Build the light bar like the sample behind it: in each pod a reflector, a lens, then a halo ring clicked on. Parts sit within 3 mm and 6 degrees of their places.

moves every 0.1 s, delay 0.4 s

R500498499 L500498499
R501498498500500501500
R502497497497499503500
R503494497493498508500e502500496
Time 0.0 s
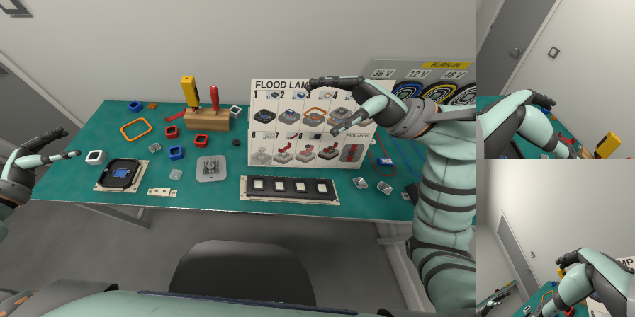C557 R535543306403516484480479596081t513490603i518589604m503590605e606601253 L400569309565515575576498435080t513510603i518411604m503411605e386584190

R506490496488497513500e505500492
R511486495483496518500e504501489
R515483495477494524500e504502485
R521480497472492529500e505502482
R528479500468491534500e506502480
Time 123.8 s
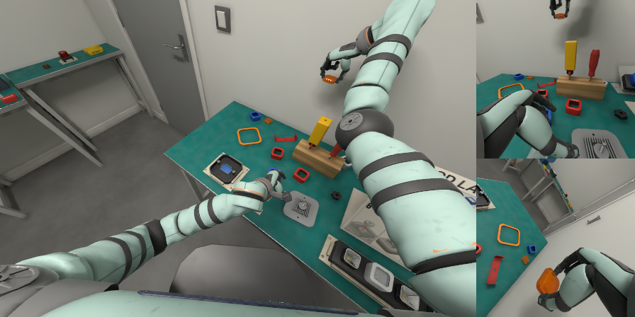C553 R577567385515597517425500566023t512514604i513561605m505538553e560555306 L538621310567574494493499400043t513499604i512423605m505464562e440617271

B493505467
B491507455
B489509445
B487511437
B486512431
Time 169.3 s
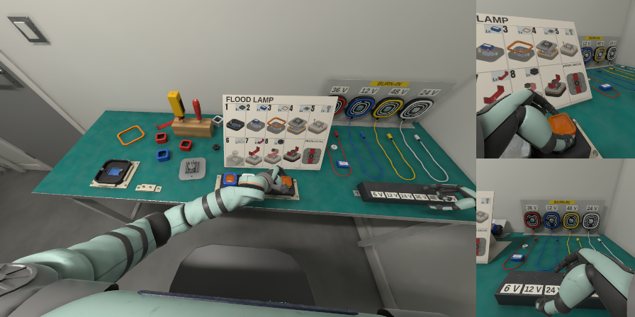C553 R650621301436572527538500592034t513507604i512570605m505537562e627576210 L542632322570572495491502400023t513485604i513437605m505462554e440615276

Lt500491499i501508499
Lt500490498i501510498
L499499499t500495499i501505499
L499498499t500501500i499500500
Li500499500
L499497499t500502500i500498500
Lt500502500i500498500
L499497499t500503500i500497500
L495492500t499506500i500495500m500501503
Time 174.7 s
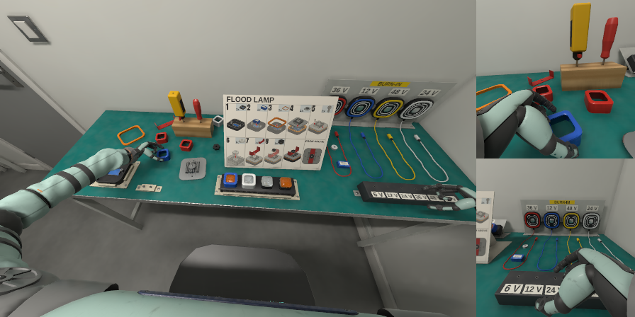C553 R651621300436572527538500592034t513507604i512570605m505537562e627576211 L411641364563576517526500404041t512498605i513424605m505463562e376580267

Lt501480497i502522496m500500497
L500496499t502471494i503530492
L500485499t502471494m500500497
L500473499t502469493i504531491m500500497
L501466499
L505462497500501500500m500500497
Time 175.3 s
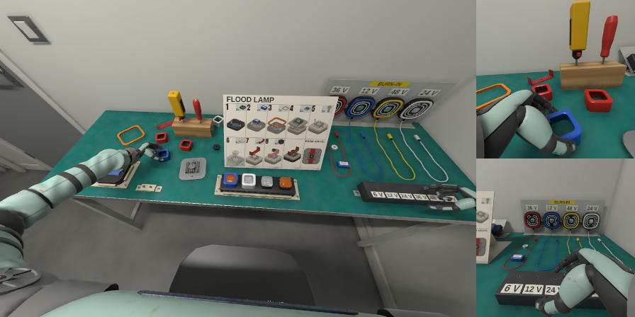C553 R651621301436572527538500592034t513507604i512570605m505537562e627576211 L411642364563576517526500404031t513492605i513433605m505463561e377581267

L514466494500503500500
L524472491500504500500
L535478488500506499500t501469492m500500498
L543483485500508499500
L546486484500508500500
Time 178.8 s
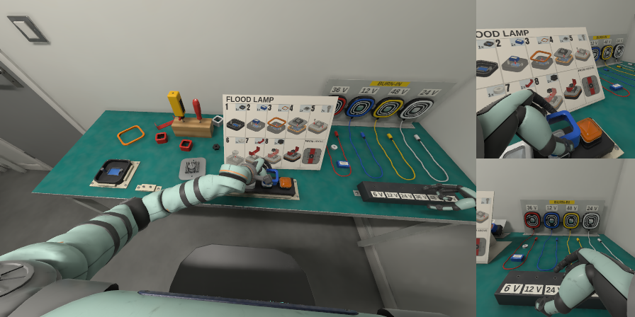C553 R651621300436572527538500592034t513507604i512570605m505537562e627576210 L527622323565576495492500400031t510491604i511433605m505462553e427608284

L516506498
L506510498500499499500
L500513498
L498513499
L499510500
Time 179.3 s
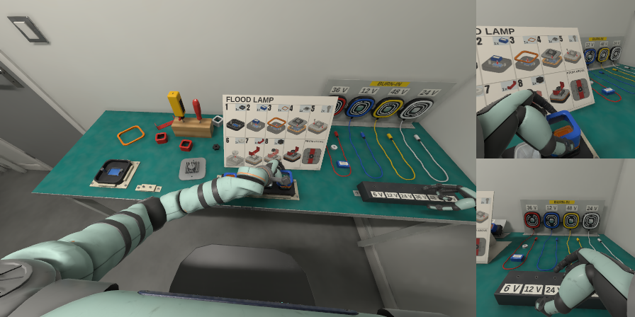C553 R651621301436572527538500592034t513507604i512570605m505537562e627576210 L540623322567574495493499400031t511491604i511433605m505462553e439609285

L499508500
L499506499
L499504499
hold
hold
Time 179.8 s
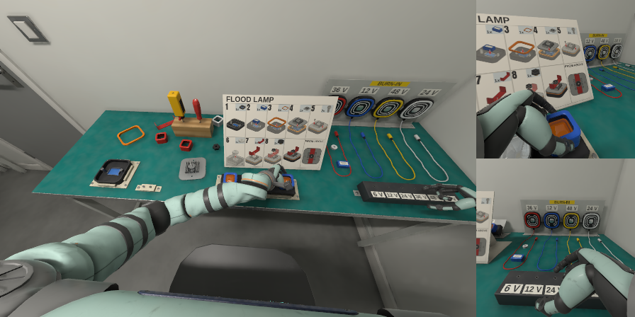C553 R650621301436572527538500592034t513507604i512570605m505537562e627576210 L543630322568573495494499400031t511491604i511433605m505462553e440611282

hold
L500503499
L501506499
L501508499
L502509499
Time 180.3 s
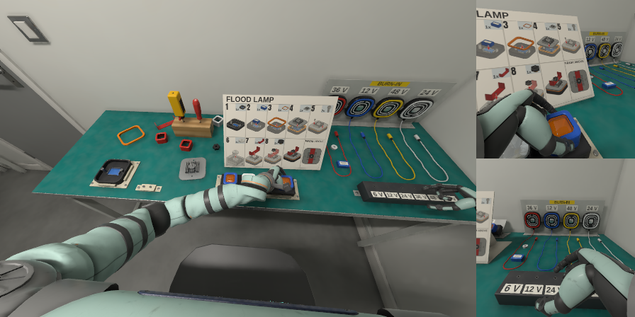C553 R651621301436572527538500592034t513507604i512570605m505537562e627576211 L543632322568573495494499400031t511491604i511433605m505462553e440611282

L503510499t503469493
L503511499499500501500e502499501
hold
hold
L503505499
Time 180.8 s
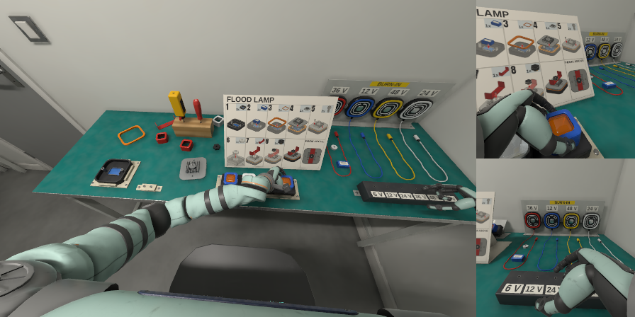C553 R651620301436572527538500592034t513507604i512570605m505537562e628576211 L543633323569572496494499400031t513491604i512433605m505462553e441611282

L502501499
L501498499
L501495499
hold
L500497499
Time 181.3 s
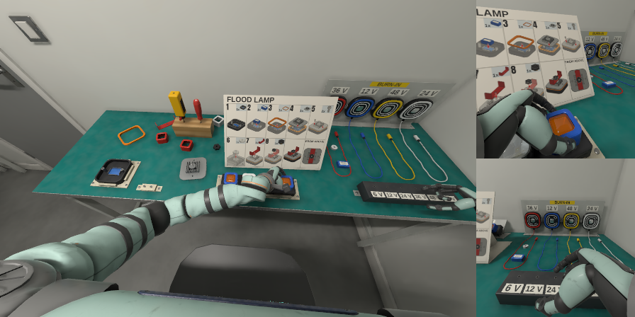C553 R651621301436572527538500592034t513507604i512570605m505537562e628576211 L543633323568573495494499400031t513491604i512434605m505462553e440611283

hold
hold
L500498499t504476496i504523495
L500499499t501492499i501508499
Lt500501500i500499500
L500498499t500501500
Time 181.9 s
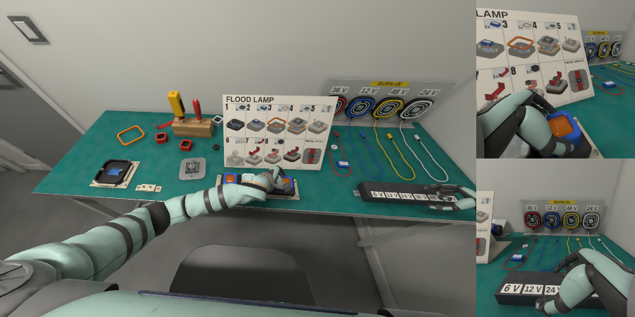C553 R651621301436572527538500592034t513507604i512570605m505537562e627576210 L543632322568573495494498400031t511492604i512434605m505462553e440611282

L500497499t500501500i500498500
Lt500501500i500498500
L499497499t501504500i500495500m500500502
L497496499t502507500i501491500m500501505
L490488499t501505500i501493500m500502506
L484479499t501502500m500501506
L482470496t501499500m500500505e488496506
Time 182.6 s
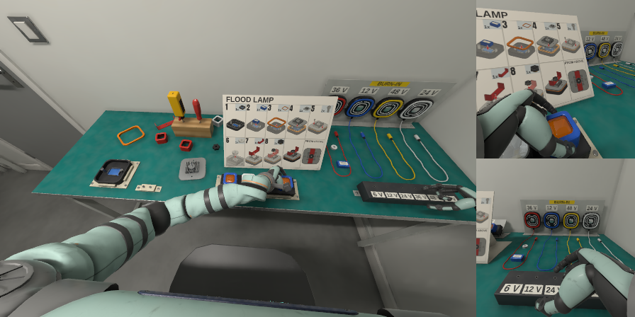C553 R650621301436572527538500592034t513507604i512570605m505537562e627576211 L543632322568573495494498400036t511495604i511430605m505462553e440611282

L484463491e491496506
L490457484e501498503
L496454478m500500501e511499502
L498453476e514493509
L498455477e511483521
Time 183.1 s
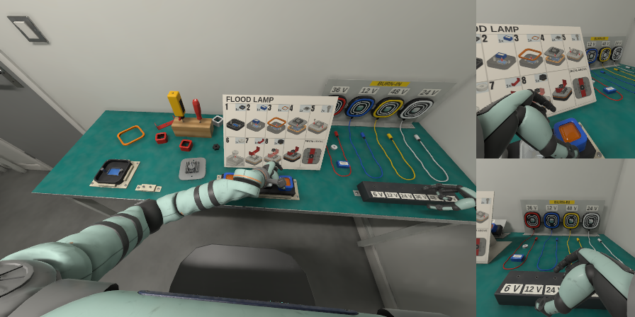C553 R650621300436572527538500592034t513507604i512570605m505537562e627576210 L536621321568573495494498400043t513499604i512423605m505464561e435610283

L498463481e509480523
L498474487e509487514
L499485493e507495505
hold
hold
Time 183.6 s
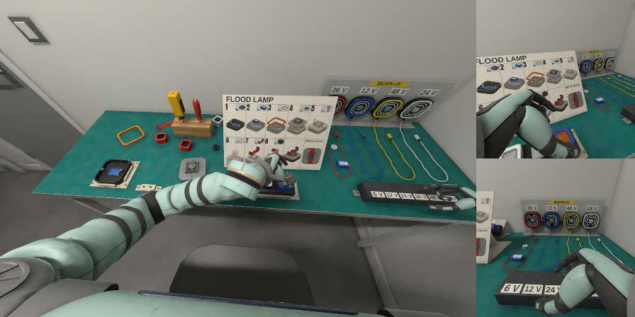C553 R650621301436572527538500592034t513507604i512570605m505537562e627576211 L534598310568573495495499400043t513499604i512423605m505464562e438606288

L499499499
hold
L496502502500500502500
L489509511500500506500e490491510
L478516524500498512500e479481518
L464521537500496517500e470471523
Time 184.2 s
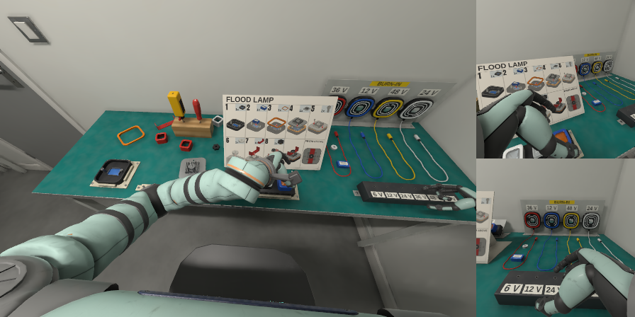C553 R650621301436572527538500592034t513507604i512570605m505537562e627576211 L534593308568573495494498400043t513499604i512423605m505464562e441603292

L449520551499493521500e461460526
L430515562498489525500e456449525
L408506568496482529500e452438520
L388493567495475530500e451431512
L374476560495470527500e452428502
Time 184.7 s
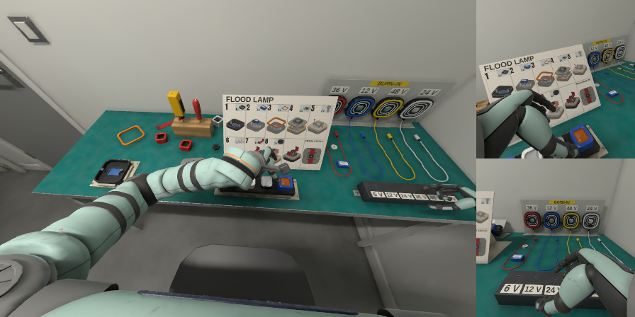C553 R650621301436572527538500592034t513507604i512570605m505537562e627576211 L524601318555584497498498400043t513499604i512423605m505464562e431595298

L372459546495467522500e456431491
L380448529495467516500e462438483
L394446513496470510500e468447478
L414452502497474505500e476459478
L438462496498480503500
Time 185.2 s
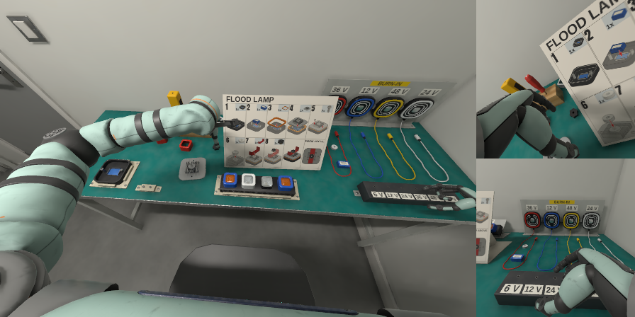C553 R651621300436572527538500592034t513507604i512570605m505537562e627576210 L470601354508600500537497407043t513499604i512423605m505464562e404561306

L462476495499488502500
L483489497500495501500
hold
hold
hold
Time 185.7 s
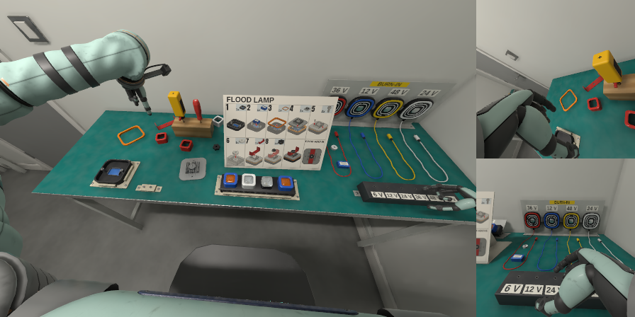C553 R651621300436572527538500592034t513507604i512570605m505537562e627576211 L418576361494600492578500438043t513499604i512423605m505464562e388536295

hold
hold
hold
L499499498
hold
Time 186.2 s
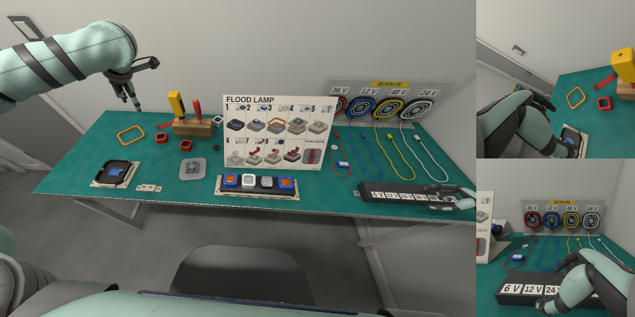C553 R651621300436572527538500592034t513507604i512570605m505537562e627576210 L414574361493599492581501441043t513499604i512423605m505464562e387534293

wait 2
B504502494
B513506481
L498501501 B524511465
L497503505 B534516451
B541519440
B545520435
B545520435
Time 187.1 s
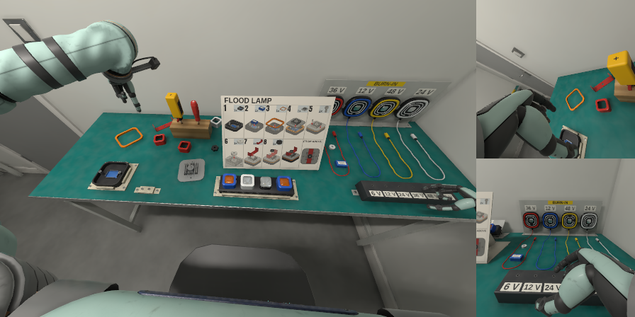C553 R651621301436572527538500592034t513507604i512570605m505537562e626576212 L414573361493599492581501441043t513499604i512423605m505464562e387534297

B541519440
B534516449
B525511462
B514506479
hold
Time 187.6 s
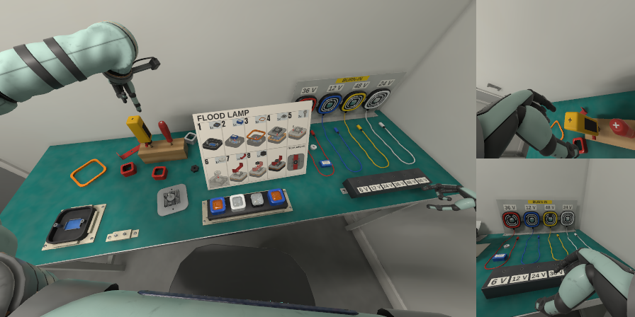C553 R651621300436572526538500592034t513507604i512570605m505537562e628576210 L414575361494599492581500441043t513499604i512423605m505464562e388534293

hold
hold
hold
hold
hold
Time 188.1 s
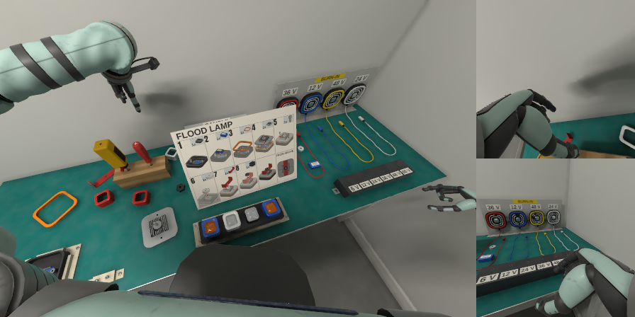C554 R651621299436572527538500592034t513507604i512570605m505537562e628576208 L414574359493599492581500441043t513499604i512423605m505464562e387533291

hold
hold
hold
hold
L498512501500497500500t500498500i501502500
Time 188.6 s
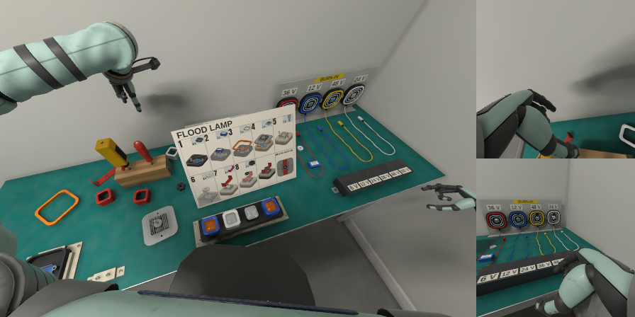C553 R651621300436572527538500592034t513507604i512570605m505537562e627576210 L414574361493599492581501441043t513499604i512423605m505464562e387534293

L496527503499494500500
L495539505498492500500
L495546505498490501500
L496547504499490501500
L498544504500491500500
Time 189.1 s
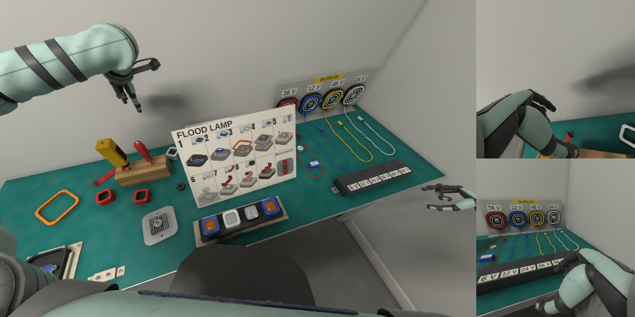C553 R651621301436572527538500592034t513507604i512570605m505537562e627576211 L414576361493599492582501443042t513499604i512423605m505464562e387535294

L500542504500491500500
L501541504499492500500
L502541504499492500500
L503540504500493501500
L502532503500494501500
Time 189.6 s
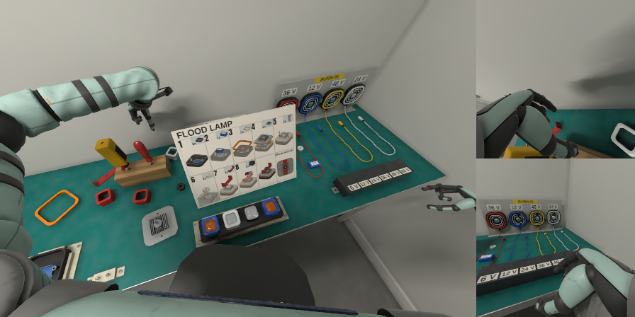C553 R651621300436572527538500592034t513507604i512570605m505537562e627576210 L412601364494599487591500458040t513497604i513425605m505464562e392546299

L501523502500495500500
L501511501
hold
L499499499
L499499499
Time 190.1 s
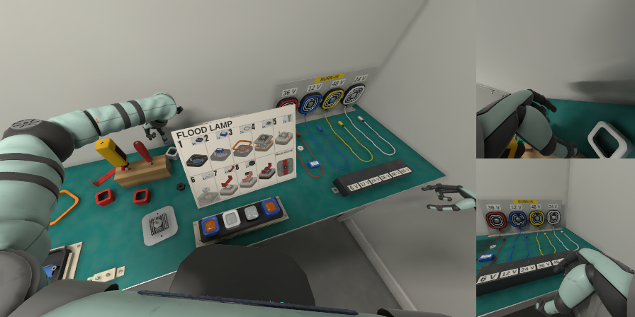C553 R651621300436572527538500592034t513507604i512570605m505537562e627576210 L413623366495599484596500472040t513497604i513425605m505464562e401558304

hold
hold
hold
L499498500
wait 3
L506505499
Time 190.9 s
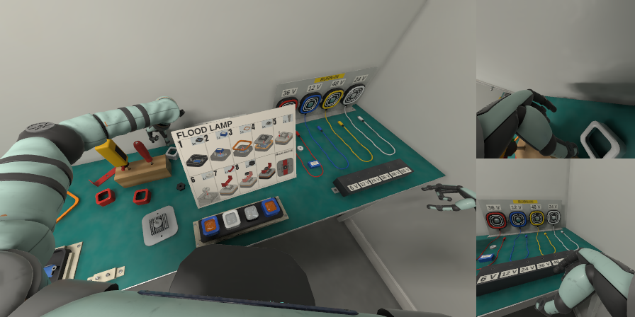C553 R651621300436572527538500592034t513507604i512570605m505537562e627576210 L414626367496599485596500474040t513497604i513425605m505464562e403560305

L514512499
L516517500
L515519500
L509519499
L504517499
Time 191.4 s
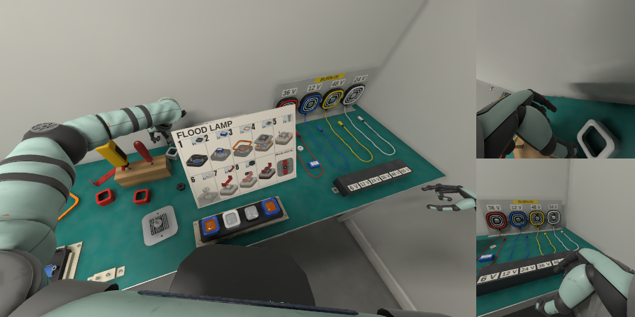C553 R651621300436572527538500592034t513507604i512570605m505537562e627576210 L416628367496599485596500474040t513497604i513425605m505464562e404561305

L502514498
L500511498t500497500i500505500
L500507499t500492500i500510500
Lt500488500i500512500
L499500499t500490500i500506500
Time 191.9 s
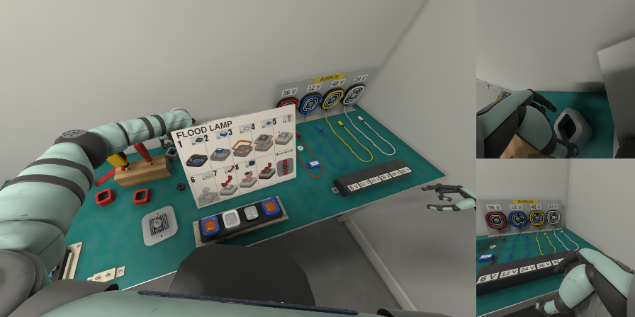C553 R651621300436572527538500592034t513507604i512570605m505537562e627576210 L422638367496599484596500474040t513497604i513425605m505464562e411567307

Lt500496500i500505500
L499499499t501485499i502517498m500500498
Lt502474496i503528494m500500497
L499497499t502471494i503530492
L498488499t503468493i503530492m500500497
L496476500m500500497
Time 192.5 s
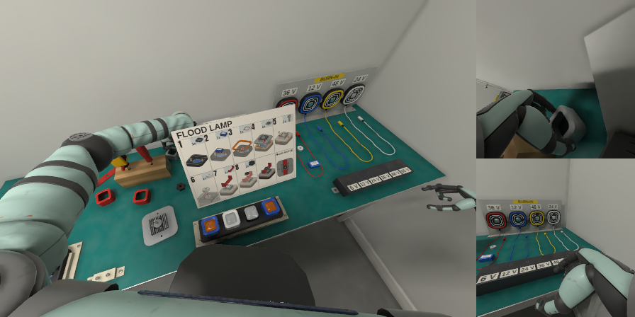C553 R651621300436572527538500592034t513507604i512570605m505537562e627576210 L422641367496599485596500473032t513491605i513431605m505464562e412570307

L495469499
L494467498i502530491m500500497
L493465498500502500500
L491463497500503500500
L488460495500505500500m500500498
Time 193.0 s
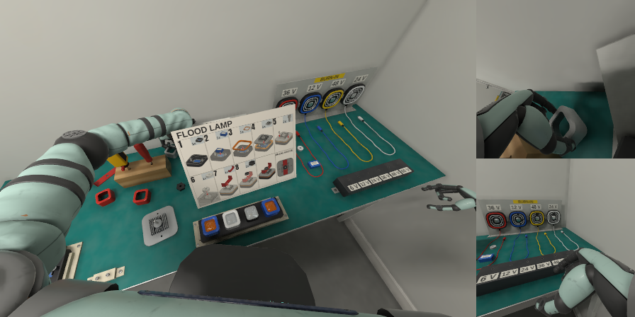C553 R651621300436572527538500592034t513507604i512570605m505537562e627576210 L422636367496599485596500473030t513491605i514433605m505463558e410567307

L486458493501507500500
L486456493501508499500
L487455493500509499500
L490454493501510499500t501469493m500499499
L494453493501510499500
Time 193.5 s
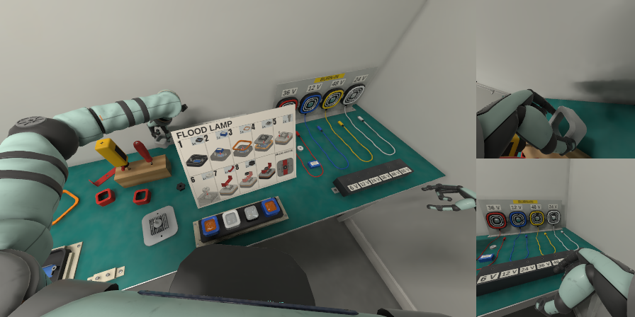C553 R651621300436572527538500592034t513507604i512570605m505537562e627576210 L418617366495599486595500469030t514491605i511433605m505463555e401556304

L499452493501510500500
L502453494501510500500
L502462495500508499500
L501474496500505499500
L500486498
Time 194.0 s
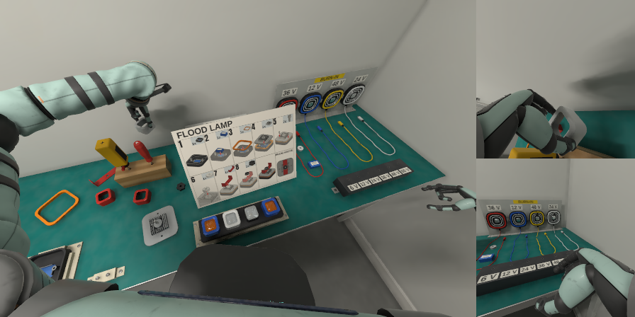C553 R651621300436572527538500592034t513507604i512570605m505537562e627576210 L412592363494599489588500452031t513491605i511433605m505463553e390542297

L499495499500501500500t500469492
hold
hold
hold
hold
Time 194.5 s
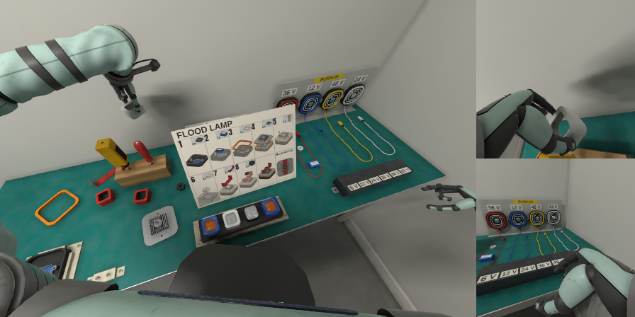C553 R651621301436572527538500592034t513507604i512570605m505537562e627576211 L413575361494599491581500441031t513491605i511433605m505462553e387534293

B499498502
B495491507
B490480514
B485470522
B480461529
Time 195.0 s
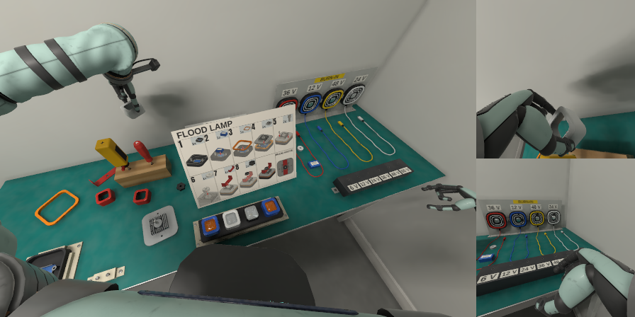C553 R651621300436572527538500592034t513507604i512570605m505537562e627576210 L413575361493599491581500441031t512491604i511433605m505462553e387534293

B477454534
B475448538
B473444541
L501500501 B472443543
B472443543
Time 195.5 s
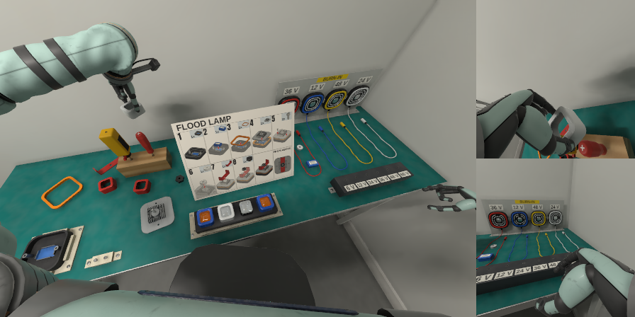C554 R652620300436572527538500592034t513507604i512570605m505537562e629576209 L414575360494599491581500441031t512491604i511433605m505462553e388534292

B473445541
B474448538
B477454533
B481462528
B485471522
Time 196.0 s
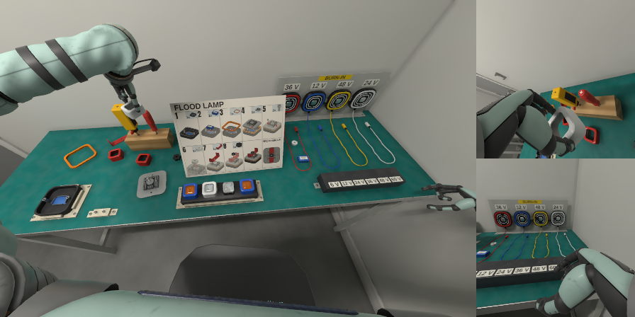C553 R651621301436572527538500592034t513507604i512570605m505537562e627576211 L414575361493599491581500441031t512491604i511433605m505462553e387534293

B490480515
B495490507
hold
Lt500469493i505531491
hold
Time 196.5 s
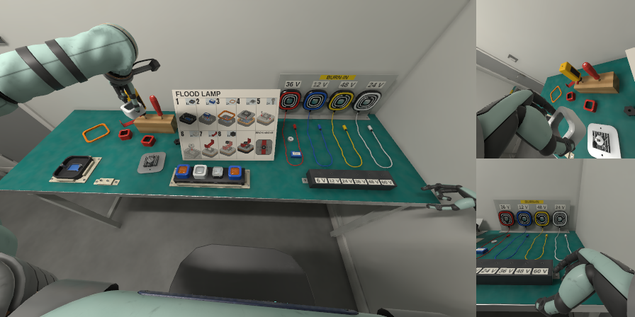C553 R650621301436572527538500592034t513507604i512570605m505537562e626576211 L413575361493599492581501441031t512491604i511433605m505462553e385535294

hold
hold
hold
hold
hold
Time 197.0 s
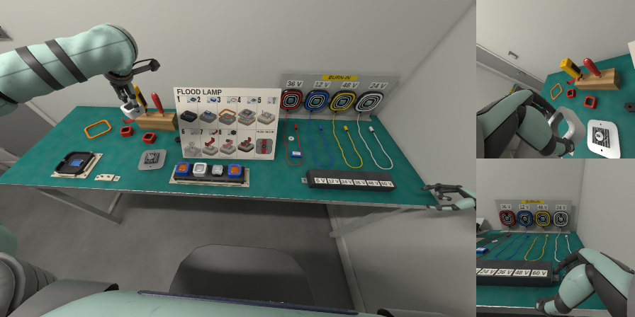C553 R651620300436572526538500592034t513507604i512570605m505537562e628576210 L413576361494599491581500441031t510491604i511433605m505462553e387534293

Lt504469493
L501501499500501500500
L508508499500506500500
L518520499500513500500e501519504
L529532498500519500500e502533506
